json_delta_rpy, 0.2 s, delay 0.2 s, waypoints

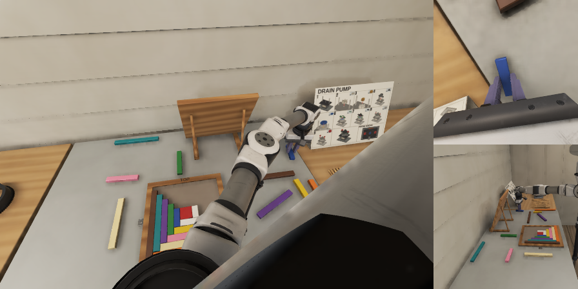R 498 -654 24, -1 1 -100, 58 81 0, 21. Base. Camera 236 -44 658, 57 -38 -73, -56 -83 0

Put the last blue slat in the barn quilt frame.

{"arm": {"position": {"x": 0.2, "y": 0.4, "z": 12.6}, "rotation": {"roll": 0.0, "pitch": 0.0, "yaw": -0.5}, "grip": 0.11}, "base": {"forward": 0.1, "left": 0.1, "turn_left": 0.0}}
